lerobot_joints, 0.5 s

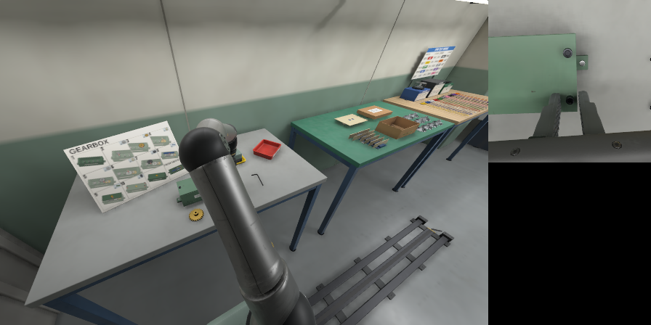R joints -18 39 -42 90 29 62 146, 592 -102 90, 0 0 -100, 5 -100 0, 21. Torso joints 486. Base. Camera 10 112 650, 70 -35 -62, -45 -90 0
{"j1.pos": -17.7, "j2.pos": 39.3, "j3.pos": -42.0, "j4.pos": 89.8, "j5.pos": 28.9, "j6.pos": 62.2, "j7.pos": 145.7, "grip.pos": 19, "t1.pos": 486.4, "forward.pos": 0.0, "left.pos": 0.0, "turn_left.pos": 0.0}

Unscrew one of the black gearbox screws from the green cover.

{"j1.pos": -17.5, "j2.pos": 39.0, "j3.pos": -41.6, "j4.pos": 89.7, "j5.pos": 28.4, "j6.pos": 62.3, "j7.pos": 144.0, "grip.pos": 0, "t1.pos": 486.4, "forward.pos": 0.0, "left.pos": 0.0, "turn_left.pos": 0.0}
